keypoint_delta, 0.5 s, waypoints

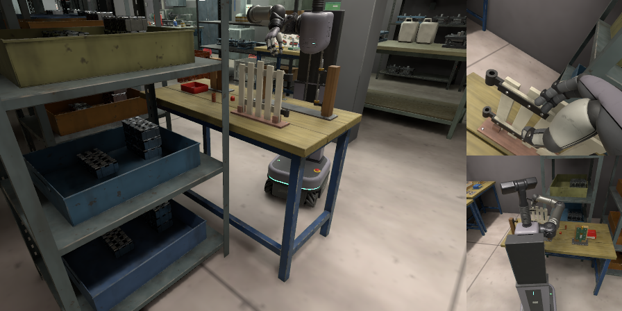R 199 172 1328, 30 91 -28, -69 0 -73, 29, tips 12 18 104, 20 60 105, 5 60 105, -9 34 55. Base. Camera 1273, 0 46 89, 100 -1 0

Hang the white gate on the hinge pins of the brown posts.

R426499468499502507493502501t500501500i500501500m500500500r500500500 B500500500
